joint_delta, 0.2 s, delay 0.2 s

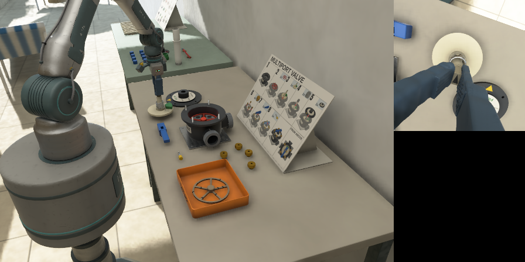R joints -55 38 105 -1 37 48, 344 441 108, 0 0 -100, -12 99 0, 9. Torso joints 259. Base. Camera 311 -936 749, 12 84 -53, 98 -17 -5

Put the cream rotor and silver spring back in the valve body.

R567422518501560432491 B500500500
